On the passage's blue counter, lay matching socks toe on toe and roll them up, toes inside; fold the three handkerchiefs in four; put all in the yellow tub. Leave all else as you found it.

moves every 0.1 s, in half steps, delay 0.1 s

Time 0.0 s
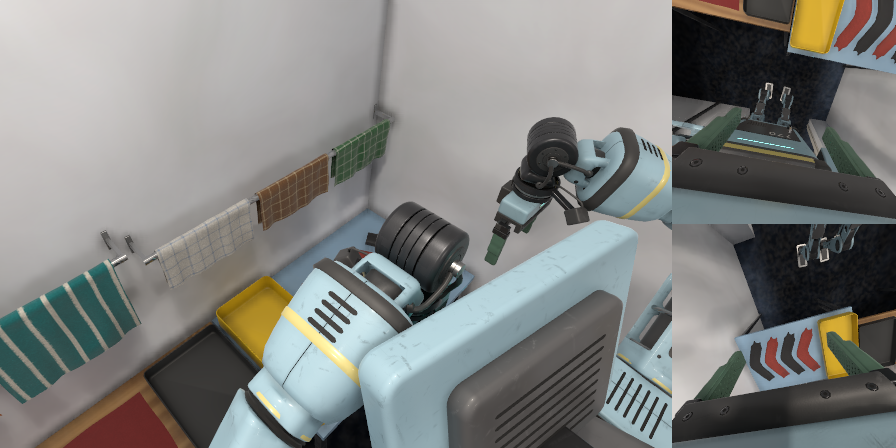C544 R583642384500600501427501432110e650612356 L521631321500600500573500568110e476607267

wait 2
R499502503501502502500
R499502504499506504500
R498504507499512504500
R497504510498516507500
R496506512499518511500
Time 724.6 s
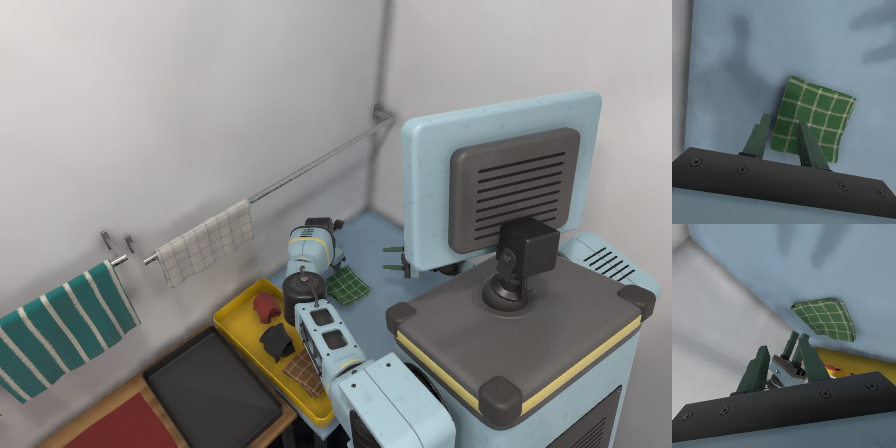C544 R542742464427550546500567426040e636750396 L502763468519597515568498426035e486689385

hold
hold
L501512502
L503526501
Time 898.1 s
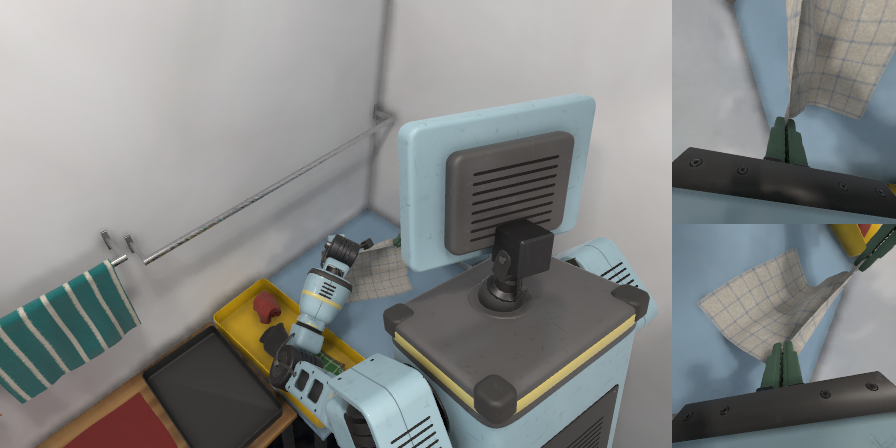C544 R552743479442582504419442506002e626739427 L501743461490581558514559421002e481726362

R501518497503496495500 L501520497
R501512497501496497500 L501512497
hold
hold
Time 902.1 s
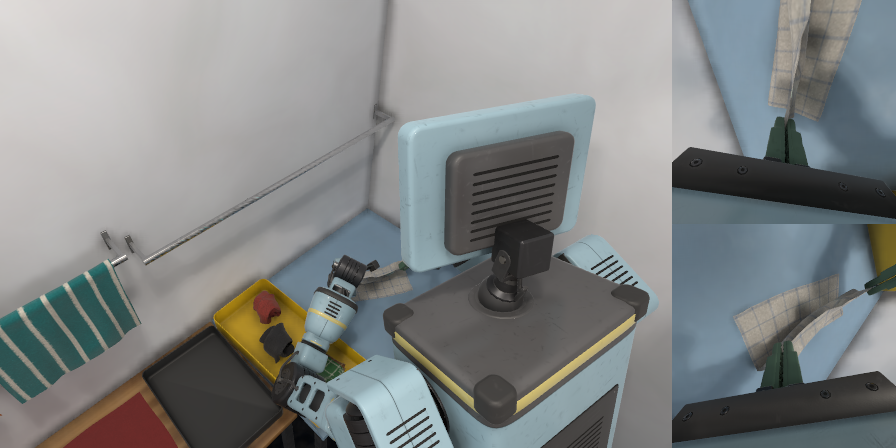C544 R557756467446584504417447482002e638744417 L507758450491586550515551415002e483733355

R498472518504510505500 L499474517506500500500
R496472518504510505500 L498476518506500500500
R496474518502510506500 L496476518504500501500
R496478520502512506500 L494478521504500501500
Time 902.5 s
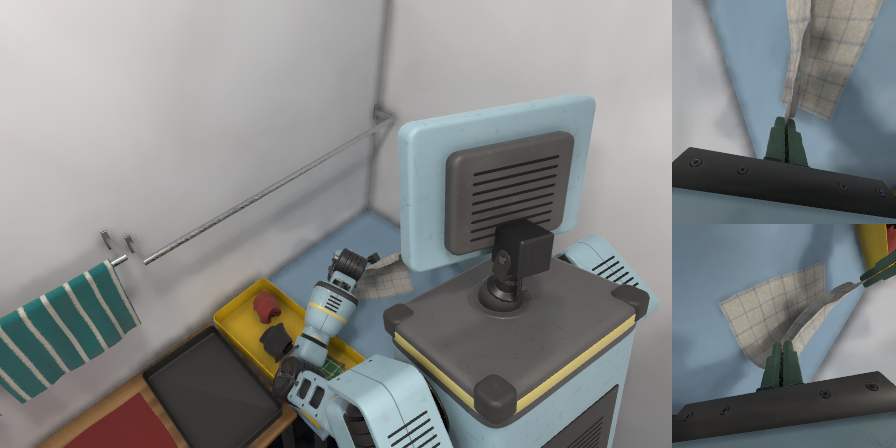C544 R557750470443582510418444487002e637744419 L507752454491584554515555418002e482731358

R494480525504512505500 L493480523
R493482530504512505500 L492480526503500501500
R491484530504514505500 L493482528504500501500
R489486529504514505500 L492488526
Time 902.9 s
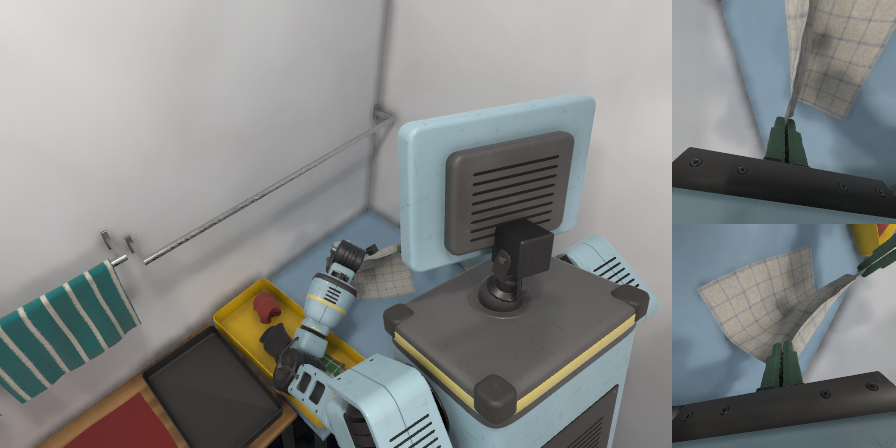C544 R555745477441579517420441494002e634743420 L505747460490582556515557419002e483728361

R490490527504512505500 L493490523503500501500
R493496523503510503500 L494494519
R494502521503506501500 L496500514
R494506519502504499500 L496502512
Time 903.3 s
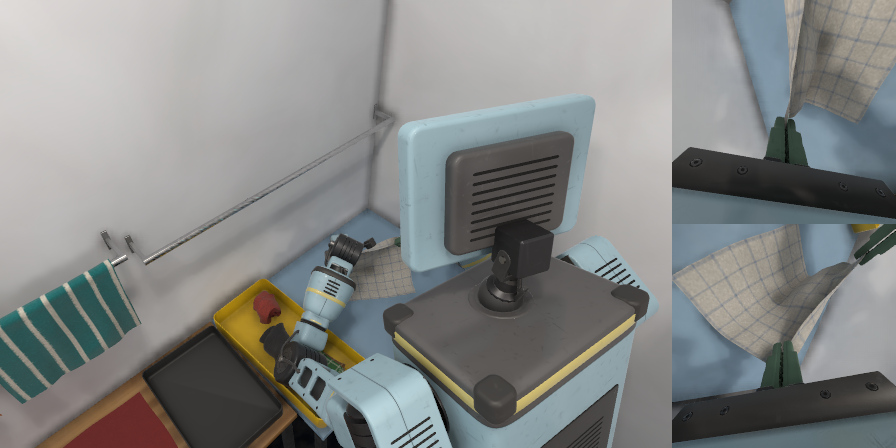C544 R553743482440576524421439499002e632743421 L503746464490581558514558420002e483726364

R495510516504504499500 L498502511
R496514514502504499500 L497506510
R498516511502504499500 L498508507
R498512507
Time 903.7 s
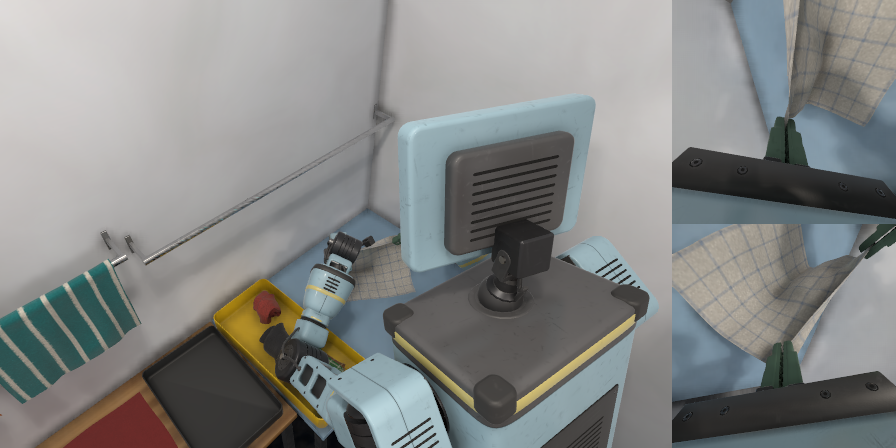C544 R553746485441576527421439500002e631742422 L503746466490581558514559420002e484725366

L500502500
hold
hold
hold
R503502501500498500500 L501508510500504500500
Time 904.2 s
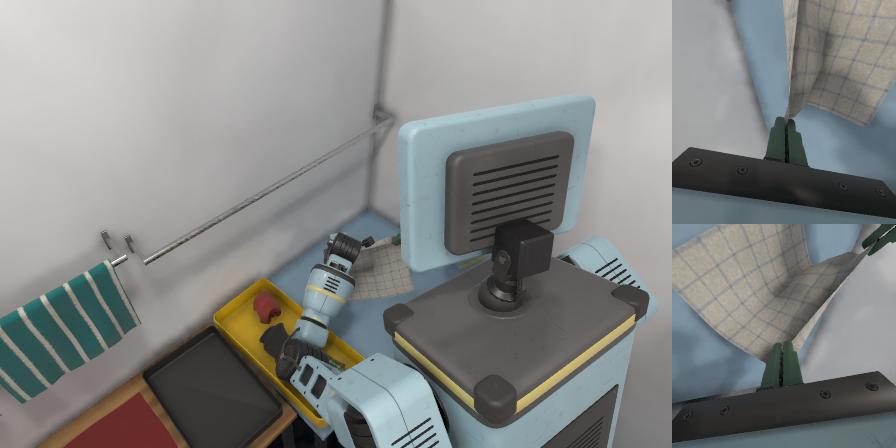C544 R552747486442576528421439501002e630743421 L503747467490581558514559420002e484725366

R504506501499496498500 L502514518500506500500
R506508500499496498500 L504514518500506500500
R506508498497496499500 L505512515502506499500
R507508496497496499500 L503512509502506499500
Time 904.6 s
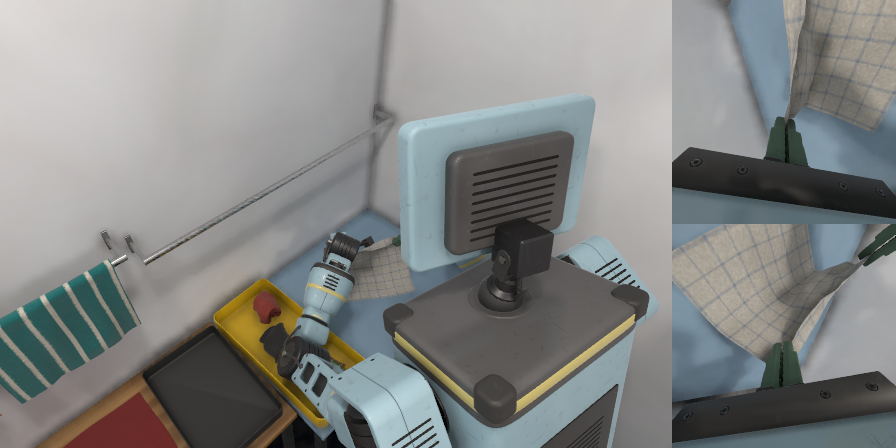C544 R553748486442577526420440499002e631742421 L503750470492581558511559420002e485724367

R508508493499496498500 L502512506500506500500
R509508489499494498500 L504512499498504501500
R510508486497492497500 L506510494
R511510483495490497500 L508508487497500499500
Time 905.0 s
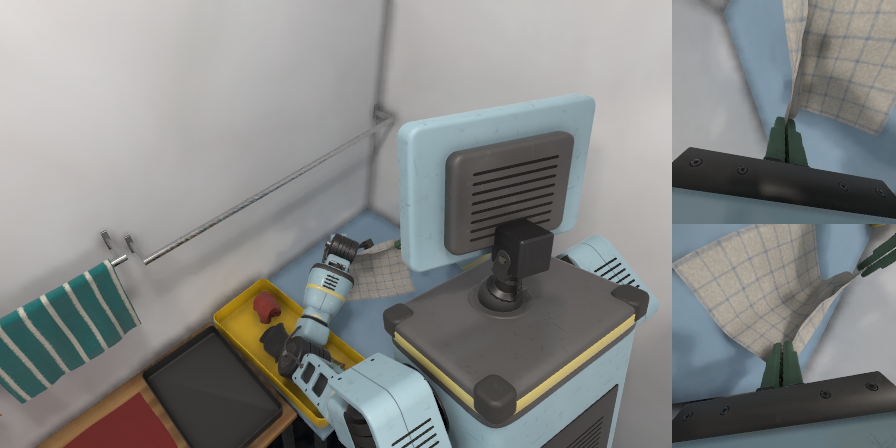C544 R555750484442578523419441496002e633743421 L504752470494581558508558419002e485725367

R512510479495490497500 L509508482496500499500
R511510477496492495500 L510510480496500499500
R511510477496492495500 L510510480
R512512479497490497500e506504492 L509510482498500501500
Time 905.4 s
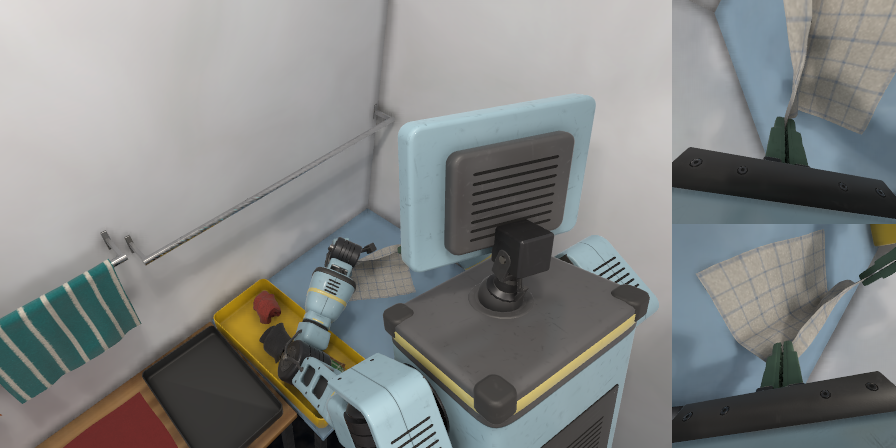C544 R557752480443580517418443493002e636743420 L506754467494582556509557418002e485726365

R510514480497490497500 L507512483496500499500
R507514478496492495500 L505514484
R508516480496492495500 L505514484
R506516481496490495500 L505514484498500501500
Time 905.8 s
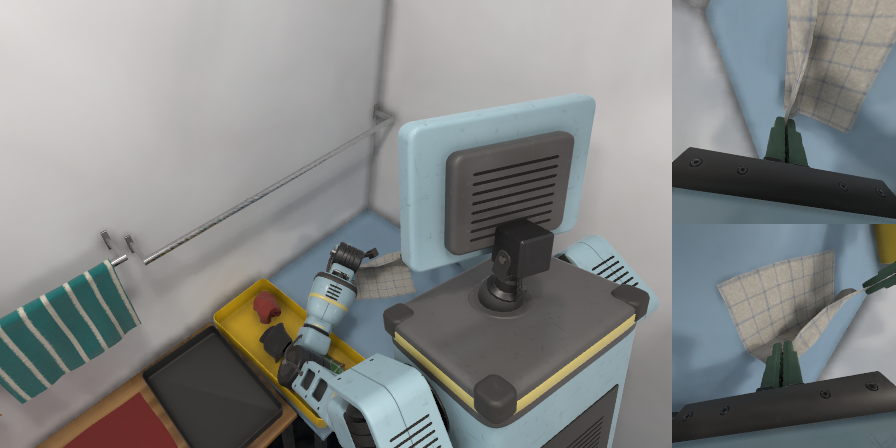C544 R559755475444582511417446489002e637743419 L507757463495584555509555417002e485728363

R506516481497490497500 L505514484496500501500
R506514481497492497500 L505514484
R506516481499492496500 L505514484497500499500
R506516481499492496500 L503514484
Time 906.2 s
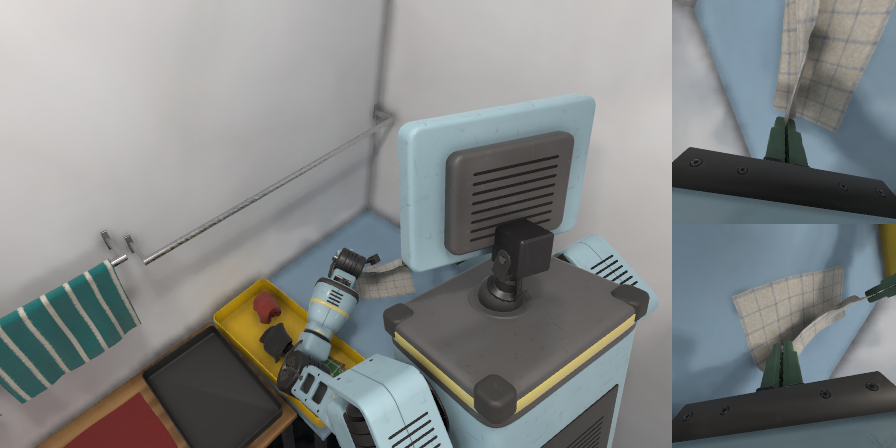C544 R561758471446584505416447484002e639744418 L509760459494584553509553416002e485730361

R507516483499492496500 L503514484
R505516484499494496500 L503516484
R505516484497494499500 L504516486
R505516484497494499500 L504516486
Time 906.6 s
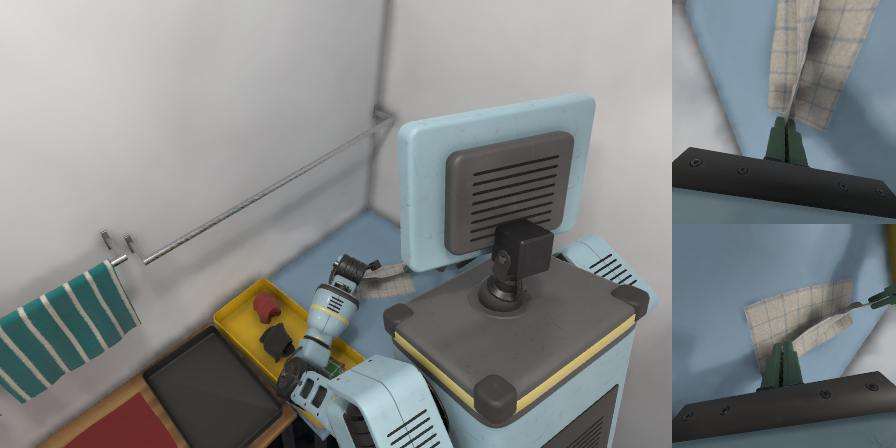C544 R562762467448585502416449480002e641744416 L509763456494585553509553416002e485732358

R506516485499494498500 L504514486
R504516486499494498500 L502514487
R502514487499494498500 L502514489
R501510491499496498500 L501510491
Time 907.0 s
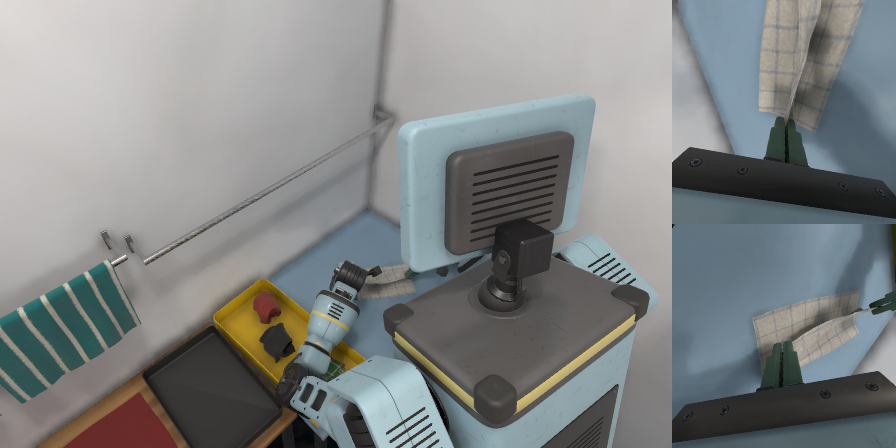C544 R563765464449586499416450477002e643745415 L510766453495585553509553416002e484734355

hold
hold
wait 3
R500502494500498500500 L500504494503500501500
R502506489501496502500 L498506488504500501500
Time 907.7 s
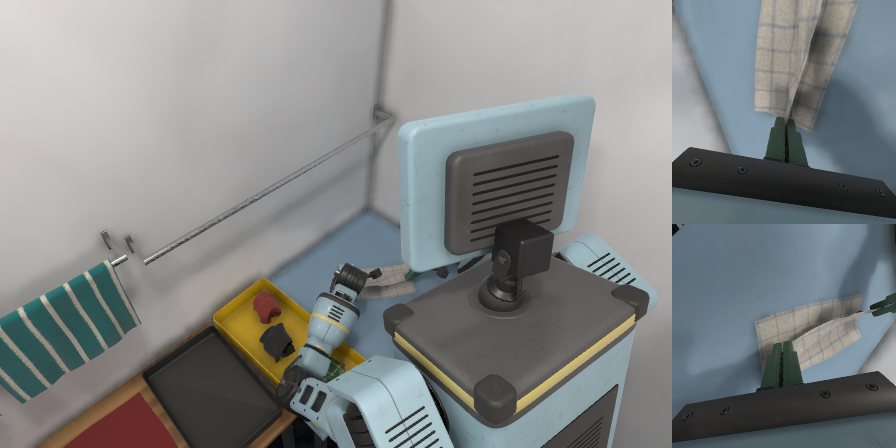C544 R563766463450586498416451476002e643745414 L510767452495585553509553416002e484735354

R502508487501496502500 L499508485504500501500
R501506489499496503500 L501506489504500501500
R501506489499496503500 L499508492
R501508491499496503500 L500508494504500499500
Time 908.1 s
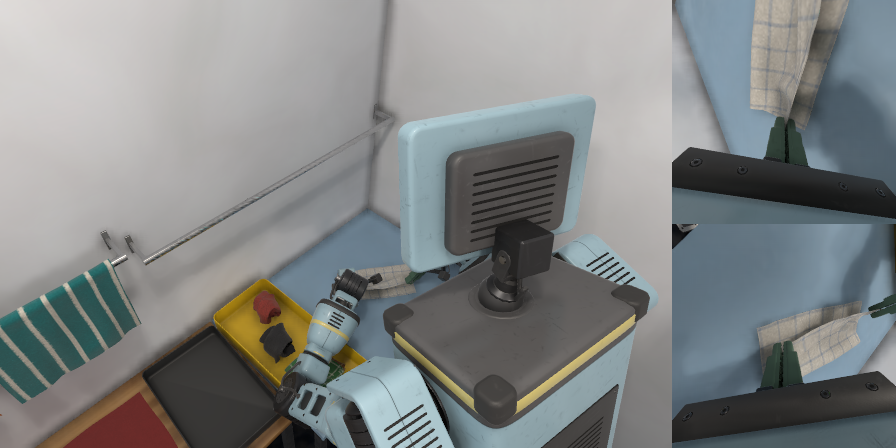C544 R563767461449586496418450474002e644745412 L510768450494583555509556417002e484737350

R502510493501496502500 L500510494
R503510495 L500510494503500501500
R501508496501496502500 L499510496503500501500
R501508497 L499510498504500501500
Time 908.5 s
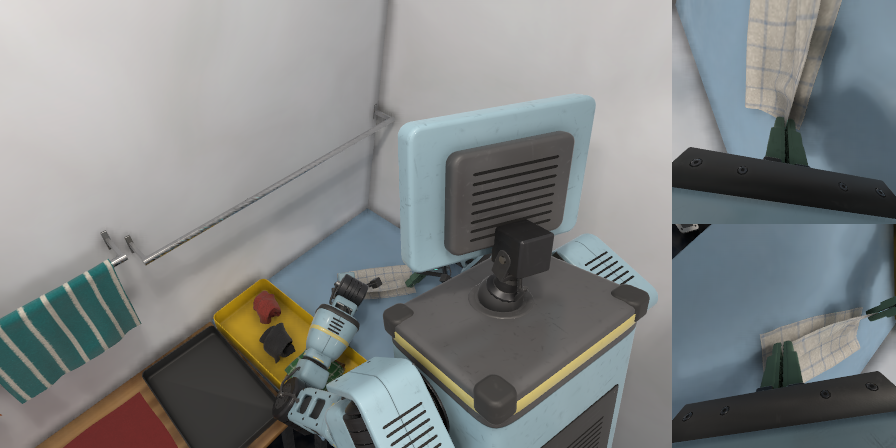C544 R563769459447585495419448472002e645746411 L510770448494582557509557419002e483738348

hold
hold
hold
R497500499500500500510 L501500502500500500510
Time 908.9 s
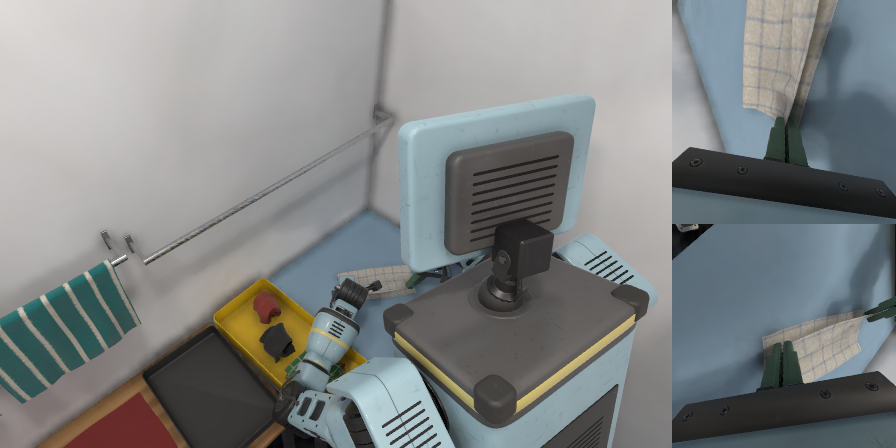C544 R564770459447585494420448471002e646746410 L510771448494581559509559420002e483738346

R492498496500500500512 L500498506500500500512
R492496496 L500496506
R496494499 L499494504
R500494500 L500494500
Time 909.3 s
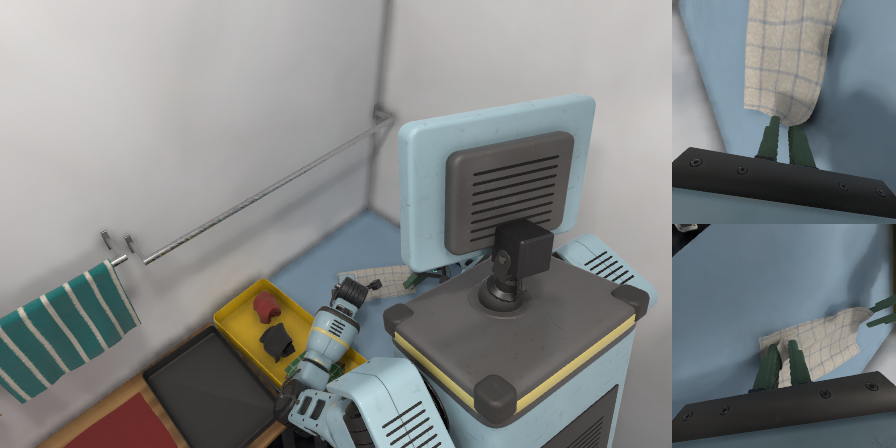C544 R563770459447585494420448471014e645746411 L510771449494581559509559420014e483738347

R504494499 L499492498e504504499
R508492499 L500492494
R509490501500500500503 L501490491500500500503
R511490502 L501488489
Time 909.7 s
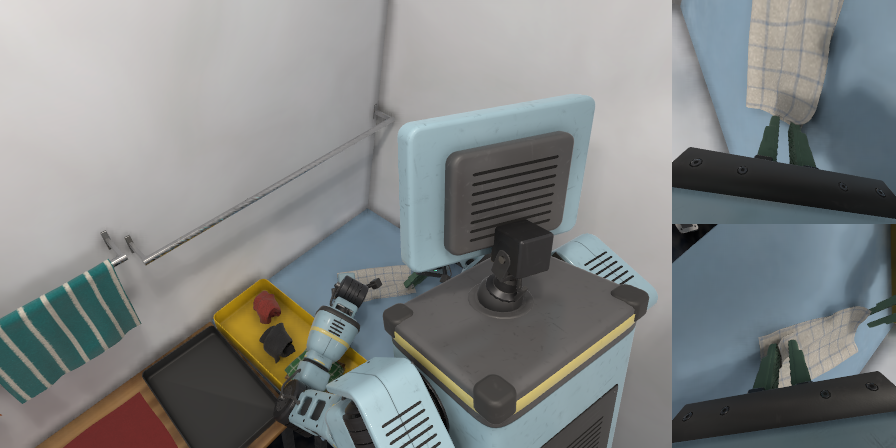C544 R563769458447585494420448471014e646746411 L510769449494581559509559420014e484739347

R511490502 L502490487
R511488502 L502488487
R511486501500500500503 L502486487500500500503
R509486501 L502480487
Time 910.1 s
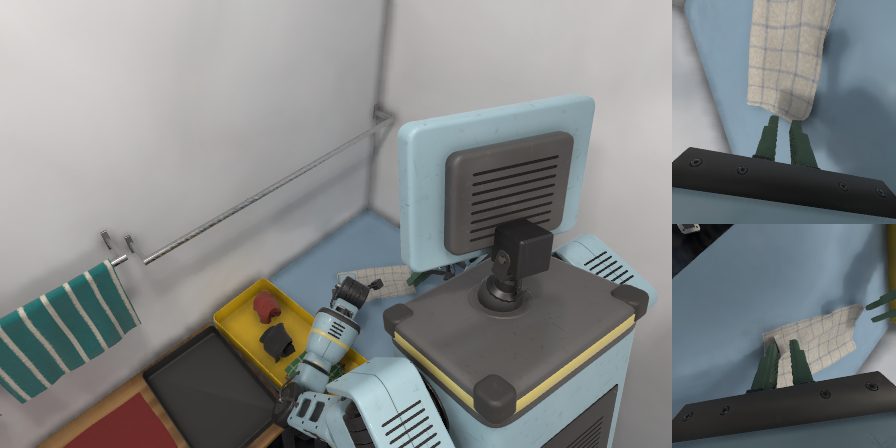C544 R566766459447585494420448471017e647745411 L510767446494581559509559420017e483739345

R506484500 L502478487
R507480502 L500474487
R507482502 L500474487
R504488501 L500482494
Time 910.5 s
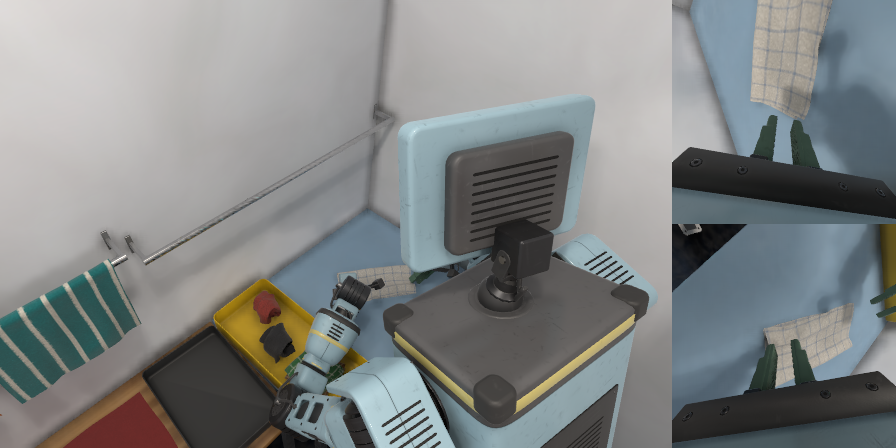C544 R567762459447585494420448471020e648745412 L511762443494581559509559420020e481738345

R500496500500500500503 L501492497500500500503
L500500500
hold
hold
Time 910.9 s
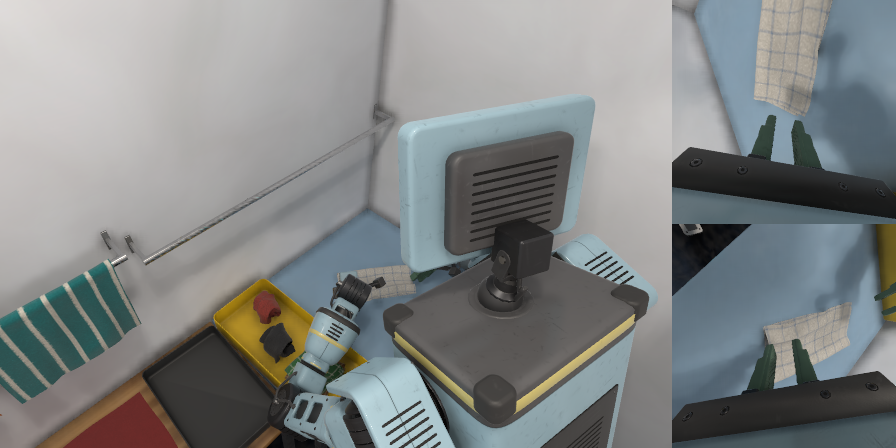C544 R568761459447585495420448471023e649744413 L511759442494581559509559420023e481738345

L500500500
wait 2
R489498504502504499500 L497482486502498499500
R475496506501510497503 L495464472504496501503
R467496507503512497500 L490460465505494503500
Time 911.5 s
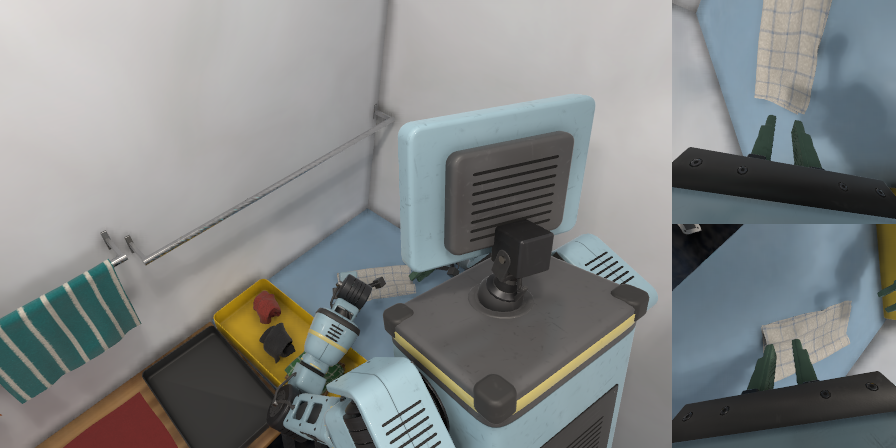C544 R566761460447585496419448472023e648744413 L510757440493580560510560421024e480738344

R466498505503512497500 L486464465504492501500
R464498506506512498500 L484466465506492500500
R461496505506512498504 L480470467506492500504
R461498503504512499500 L476478468505494503500
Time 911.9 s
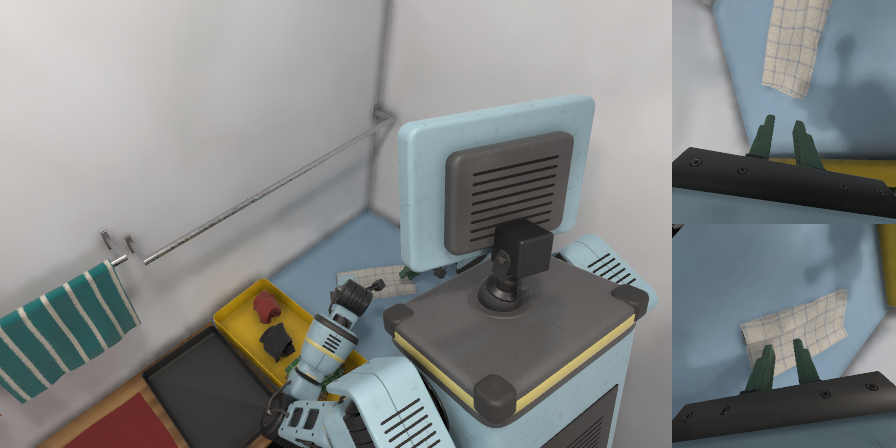C544 R558760461449586503416450478030e641745414 L507749433489577563513563424030e477738339

R461498503504512499500 L473486469505494503500
R459500503503512497500 L471492470504494501500
R456500502503512497505 L468494469504492501500
R454502501506506492500 L464496468505492503500
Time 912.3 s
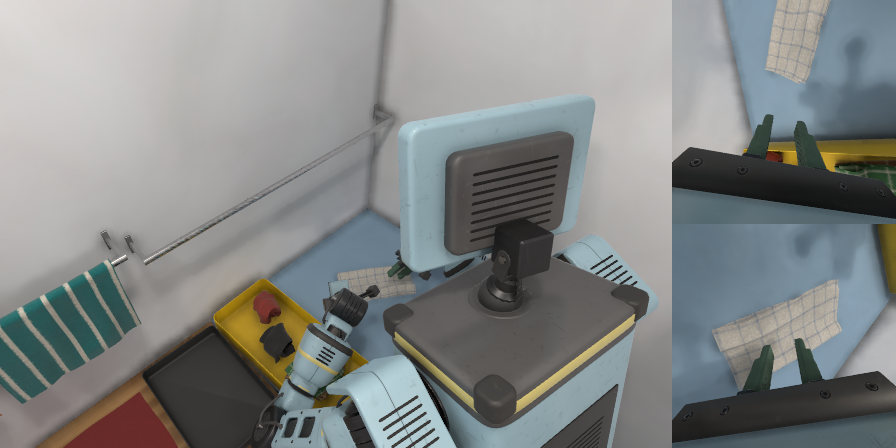C544 R550760462451587510413452485034e634746415 L501746426486575565516566427030e473738332

R449504500508502485500 L461496467507494502500
R442506498506500481500 L457496466506494500500
R437508496506498481504 L454498465504494501500
R435512495507498483500 L452500464504494501500
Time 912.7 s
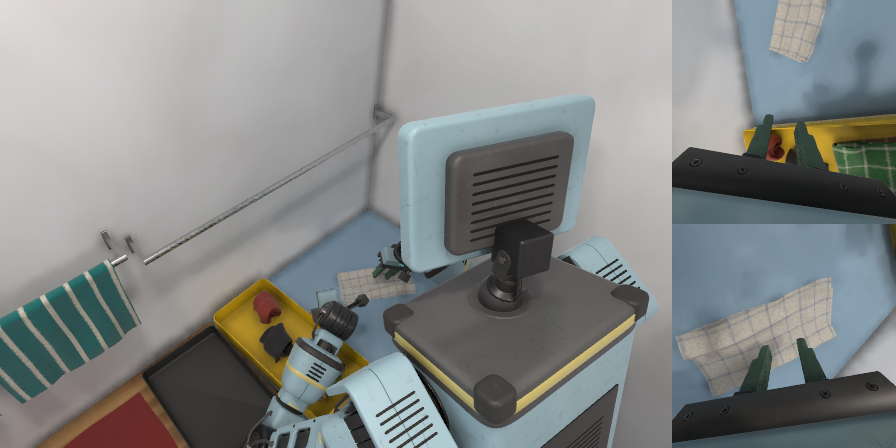C544 R538761461461591514408463484039e622744418 L493745419482572567519570431030e469737322

R435514495507498483503 L449500462505492503500
R439514493507500483500 L445498464505492503500
R443514494507500483500 L447498467504494501500
R450514496507498483500 L465500478504496501500
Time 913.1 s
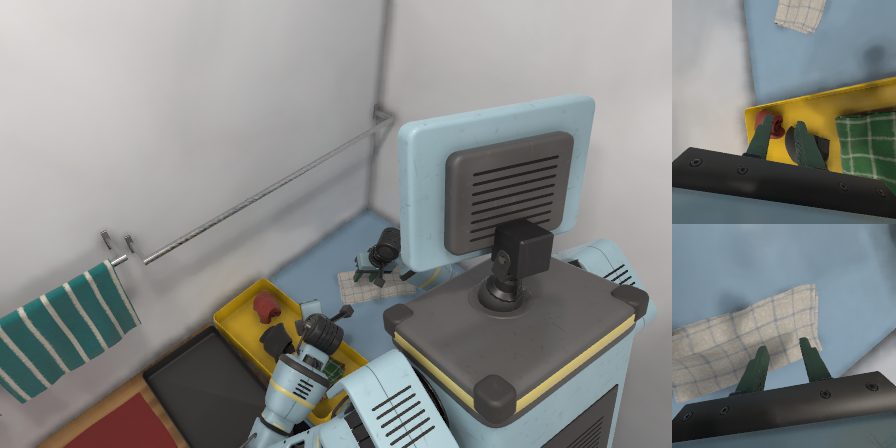C544 R524764460473595518405476482042e607740421 L482745411477569569522572434030e463733309

R458512495507498483500
R467512496505500484500 L500500500500500500500
R473512496503500484503
R478512497503500484500
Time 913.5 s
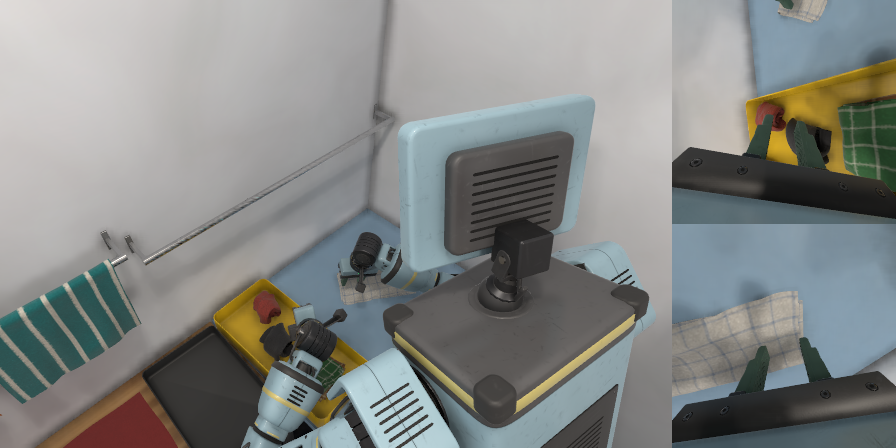C544 R516767459485597521402489481042e595735421 L479745409476568569522573436030e461730304

R480512498505500484500 L500502500
R484512497504500482500
R489510498503500484500
R493506498501500491500
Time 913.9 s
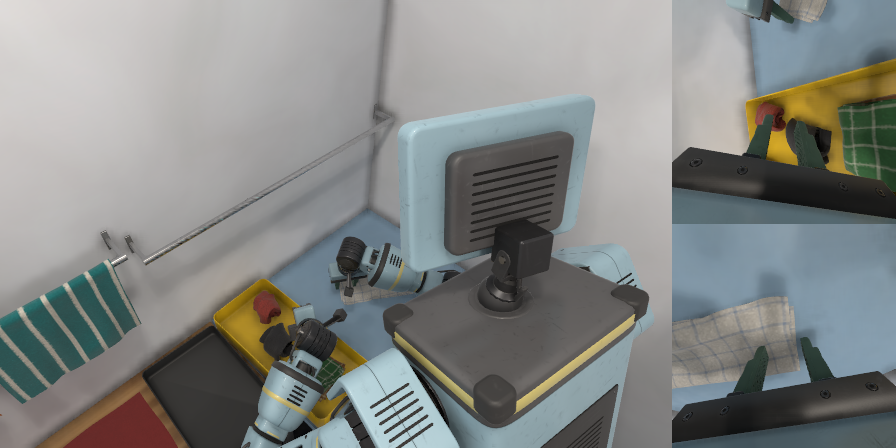C544 R512770458498597524402502481045e586730421 L479745409476568569522573436030e461730304

hold
hold
R501504502
R499510503
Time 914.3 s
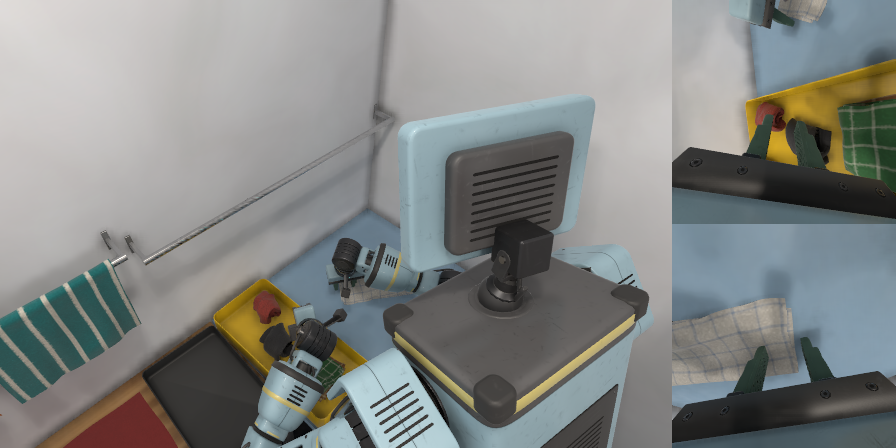C544 R511770458500597524402505481045e584728421 L479745409476568569522573436030e461730304

R499510503
R499508503
R501508502
R501506502
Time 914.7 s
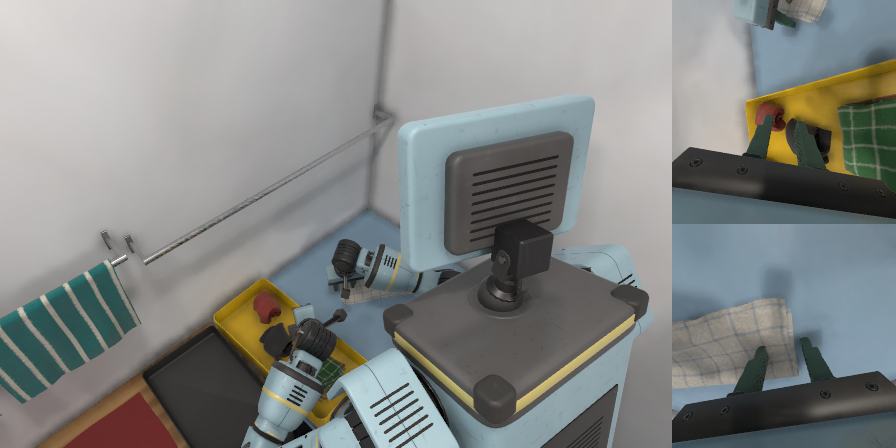C544 R511773459500597524402505481045e584728420 L479745409476568569522573436030e461730304

R500506500
hold
R500504500
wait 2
R502504499499500498495
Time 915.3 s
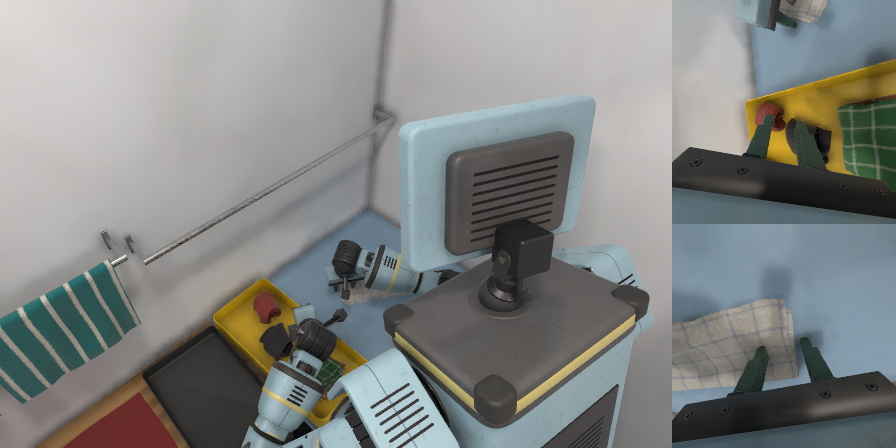C544 R511773459500597524402504481044e584728420 L479745409476568569522573436030e461730304

R504504501
R507504502501500496495
R509504501
R511504502501500496495
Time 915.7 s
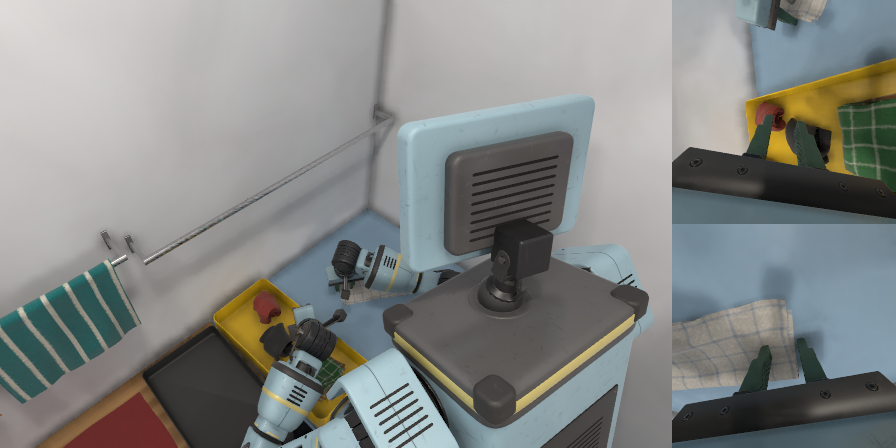C544 R511773459501597524402505481035e584728420 L479745409476568569522573436030e461730304

R511504502501500496500
R511504502501500496495
R510504503
R510504503501500496497
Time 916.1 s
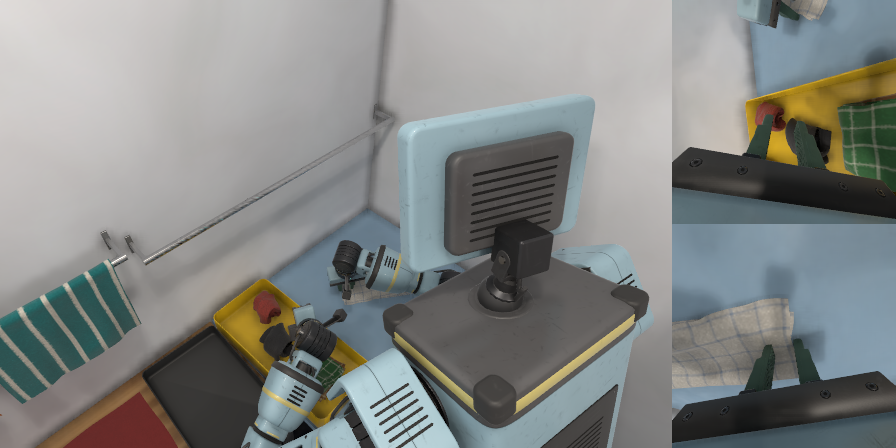C544 R513773459502597525402507480026e584728421 L479745409476568569522573436030e461730304

hold
R505504503
hold
R505504503501502497495
R507504502
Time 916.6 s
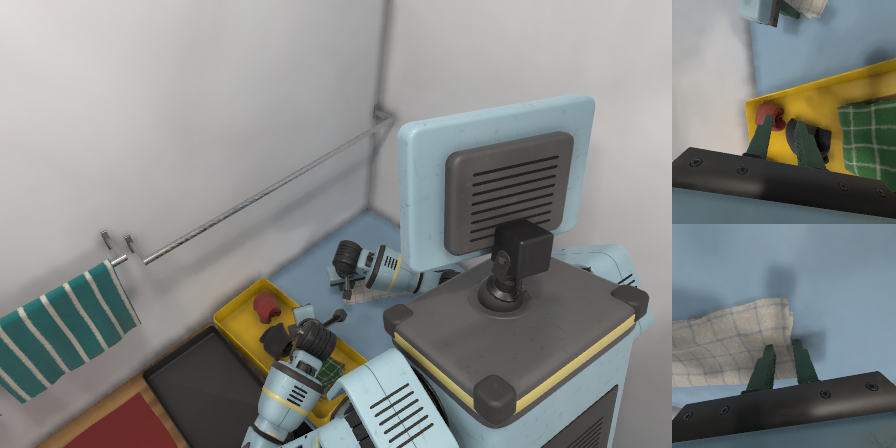C544 R513773459502597525402508480024e584728421 L479745409476568569522573436030e461730304

R510504503499500498495
R510504503
R510504503500500500495
R510504503
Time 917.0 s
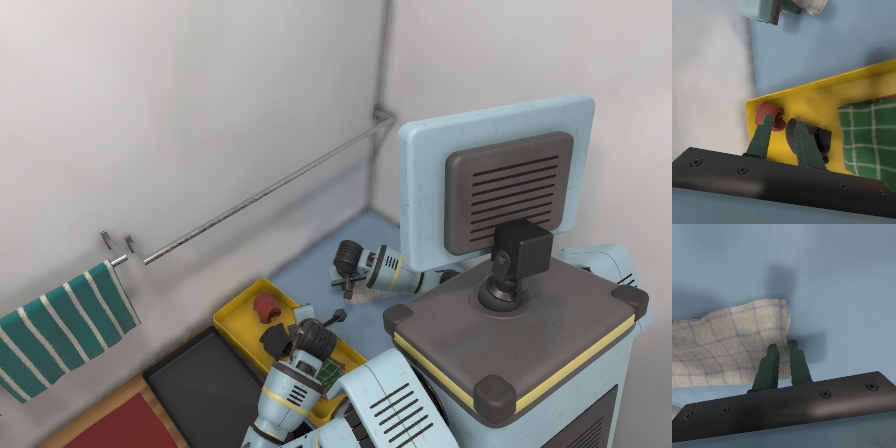C544 R514773459503597525402508480015e585729421 L479745409476568569522573436030e461730304

R510504503501500497497
R507504502
R507504502500500500497
hold
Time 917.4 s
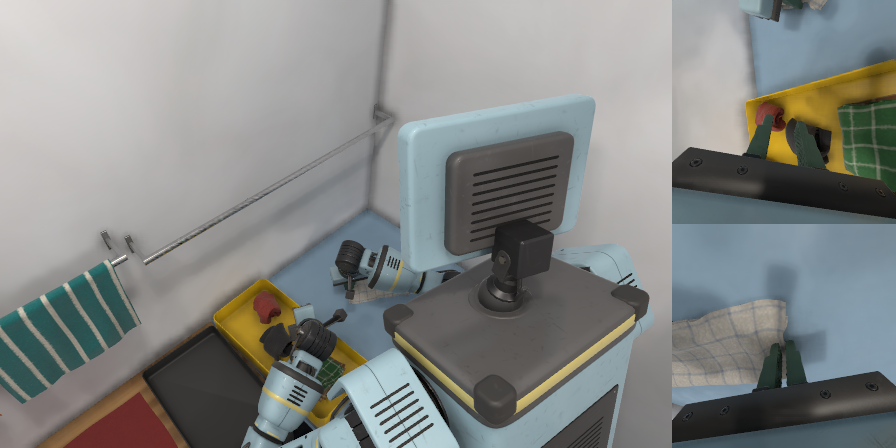C544 R515773460503597525402508480007e586729421 L479745409476568569522573436030e461730304

hold
hold
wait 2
R504500499498500501505
R504494499499500503500
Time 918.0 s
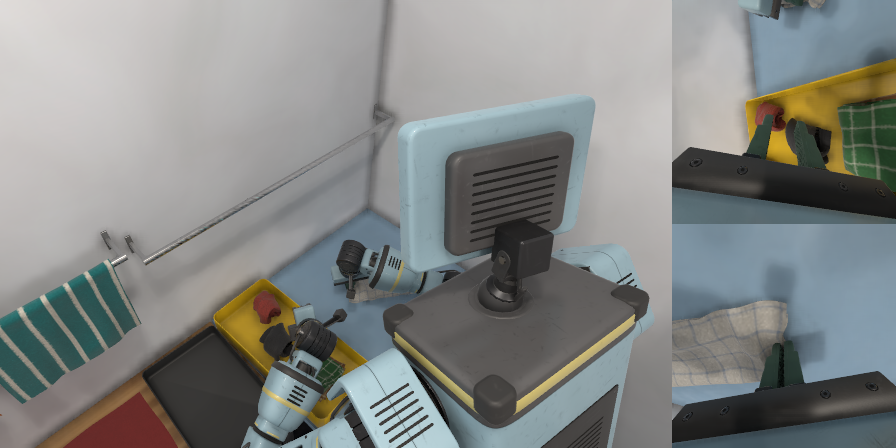C544 R516773460503597525402508480003e587730421 L479745409476568569522573436030e461730304

R504492501499500504505
R503490501497500505505
R502488499498500507505
R502486499499500511500
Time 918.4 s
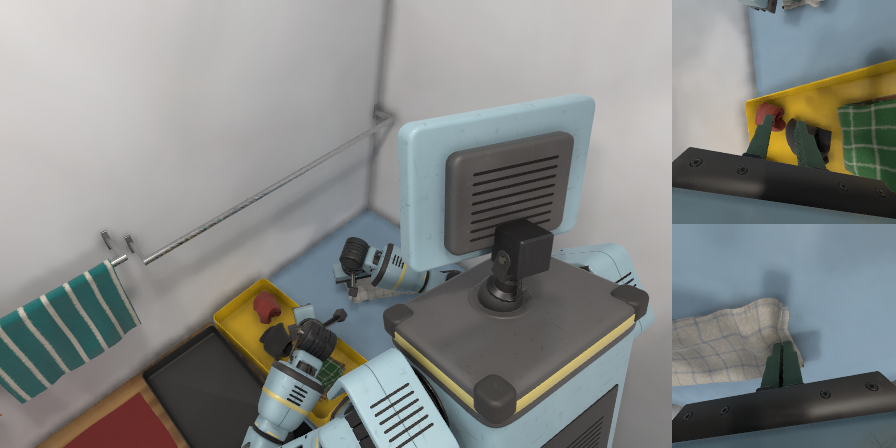C544 R517771460499597524402504480002e588731422 L479745409476568569522573436030e461730304

R504486501500500513500
R505486503498502513500
R507488502498502513500
R509486501500500513500
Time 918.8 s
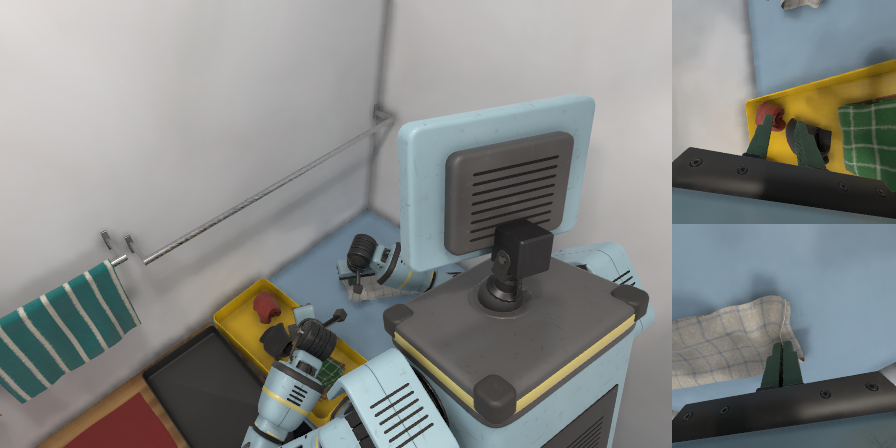C544 R518768460492597524402496481002e593733422 L479745409476568569522573436030e461730304

R511488501500500513500
R509488501500500513500
R504492501
hold
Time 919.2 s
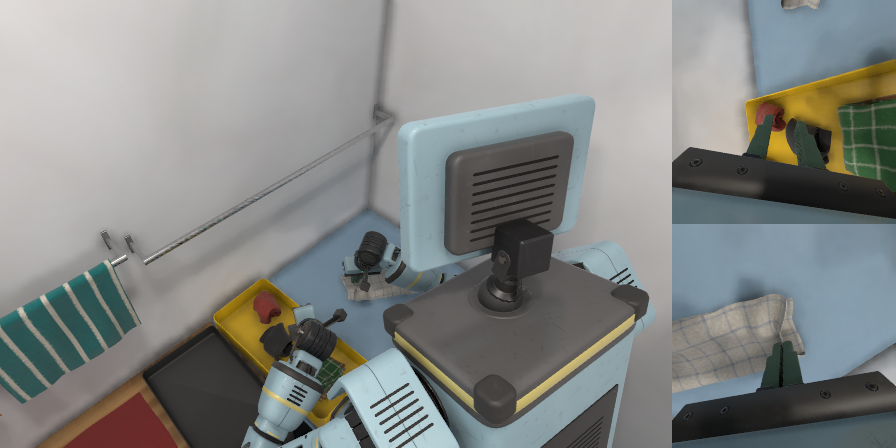C544 R519765461483595524403487481002e598736421 L479745409476568569522573436030e461730304

hold
R500500500501500502500
hold
hold
hold
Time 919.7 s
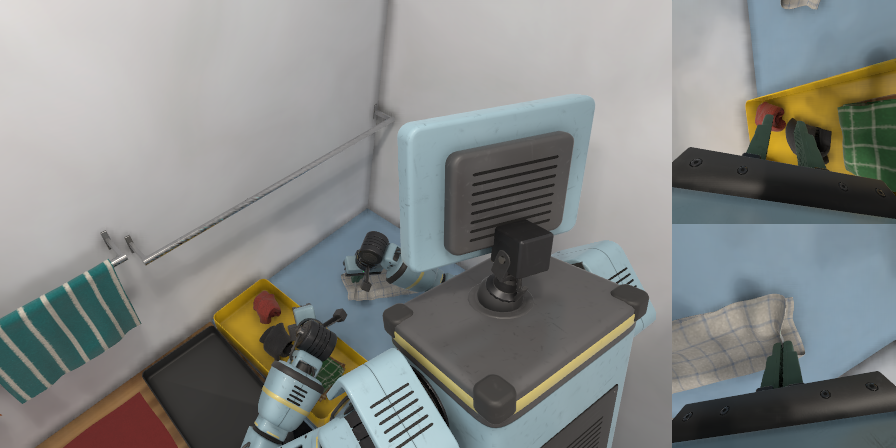C544 R520765461481595524403486481002e599737421 L479745409476568569522573436030e461730304

hold
hold
hold
hold
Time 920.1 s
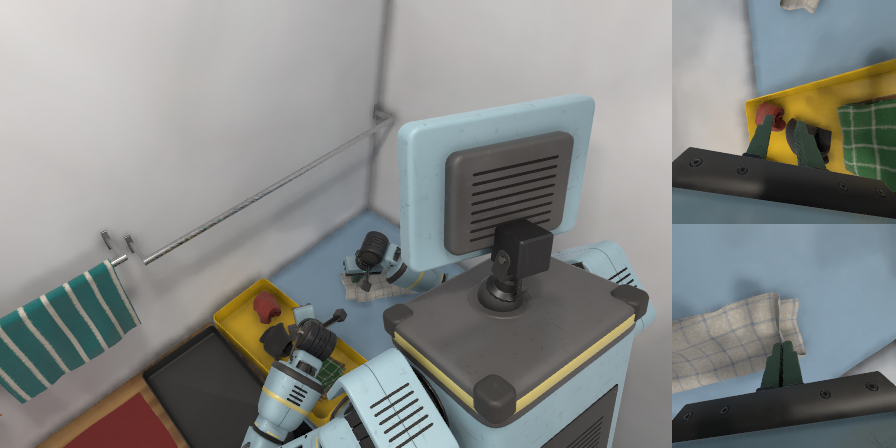C544 R520765461481595524403486481002e599737421 L479745409476568569522573436030e461730304

hold
hold
hold
R494504500498500494500
R487508498497500491500
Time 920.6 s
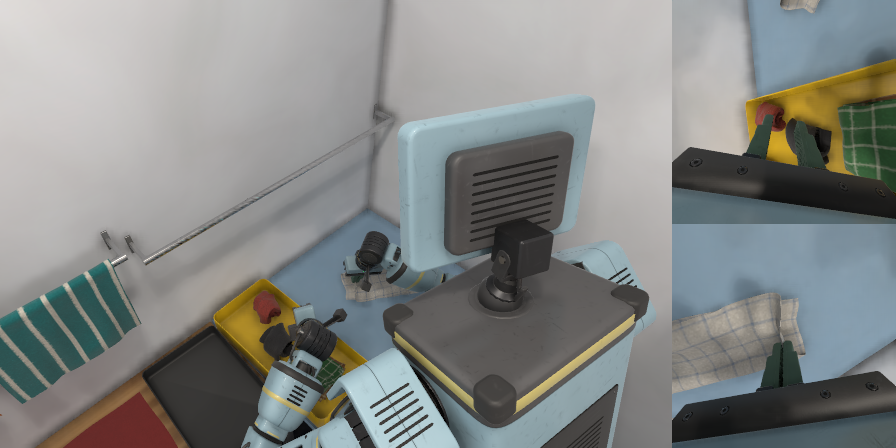C544 R520765461481595524403486481002e599737421 L479745409476568569522573436030e461730304

R484510497496500489500
R486512496495498491500
R487510498495498491500
R489510498497500491500
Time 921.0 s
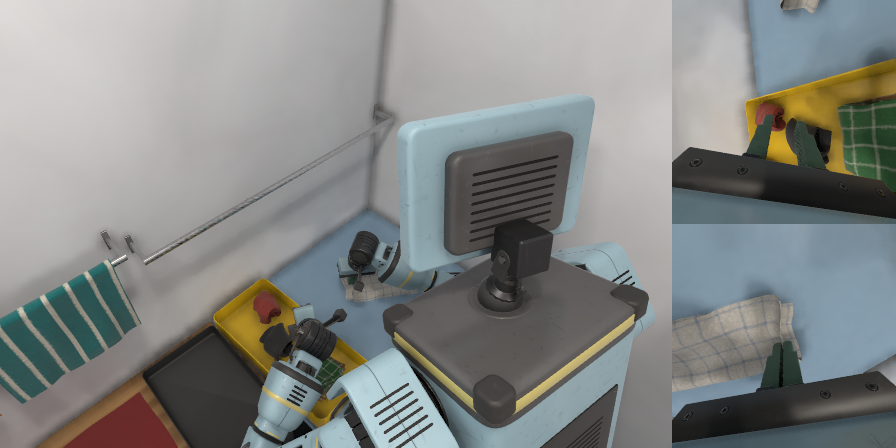C544 R517767460489597521402493481002e593734421 L479745409476568569522573436030e461730304

R489508498497500491500
R490510497497500491500
R491510499497500491500
R494510500497500491500
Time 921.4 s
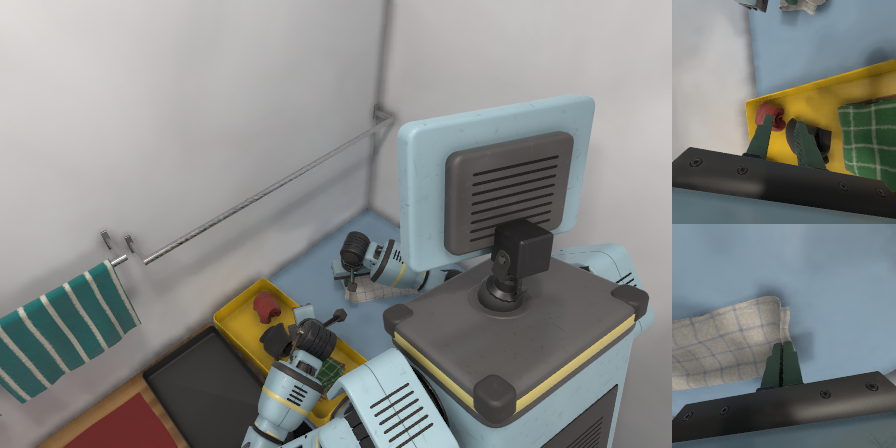C544 R514769460496598518402499481002e588730422 L479745409476568569522573436030e461730304

R493510498497500492500
R493510498497500492500
hold
hold
